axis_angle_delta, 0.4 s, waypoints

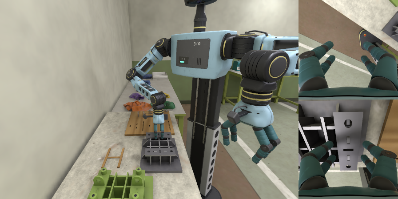R 285 -82 81, -1 0 -100, -69 -72 0, 62, tips 18 -40 131, 19 39 131, -19 39 131, -19 -39 131. L 422 379 311, 0 0 -100, -24 -97 0, 63, tips 19 39 131, 19 -40 131, -19 -40 131, -19 40 131. Base. Camera 838 455 583, -63 -70 -35, -73 68 -3

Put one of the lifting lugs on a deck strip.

right position: 0.0 -0.5 0.8; rotation: -0.07 0.09 -0.99 0.7; gripper: 6.3; thumb: 0.0 0.0 0.0; index: 0.0 0.1 0.0; middle: 0.0 0.1 0.0; ring: 0.0 -0.1 0.0
left position: 0.0 0.0 0.0; gripper: 6.3; thumb: 0.0 0.0 0.0; index: 0.0 0.0 0.0; middle: 0.0 0.0 0.0; ring: 0.0 0.0 0.0
base: 0.0 0.0 0.0
